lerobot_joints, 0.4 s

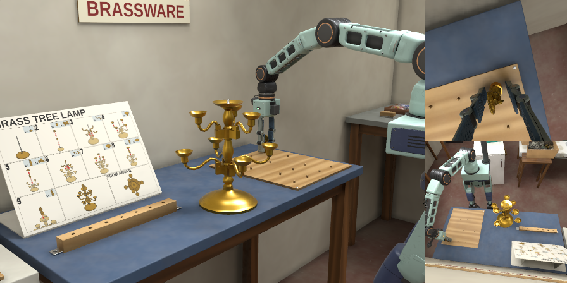R joints 16 74 -1 47 1 59 -11, 675 -194 28, 0 0 -100, -11 -99 0, 45. Torso joints 401. Base. Camera -264 1295 460, 61 -76 -23, -78 -63 -1
{"j1.pos": 16.2, "j2.pos": 73.6, "j3.pos": -1.2, "j4.pos": 47.0, "j5.pos": 1.3, "j6.pos": 59.5, "j7.pos": -10.9, "grip.pos": 32, "t1.pos": 400.8, "forward.pos": 0.0, "left.pos": 0.0, "turn_left.pos": 0.0}

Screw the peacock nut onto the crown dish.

{"j1.pos": 16.2, "j2.pos": 73.6, "j3.pos": -1.2, "j4.pos": 47.0, "j5.pos": 1.3, "j6.pos": 59.5, "j7.pos": -10.9, "grip.pos": 11, "t1.pos": 400.8, "forward.pos": 0.0, "left.pos": 0.2, "turn_left.pos": 0.0}
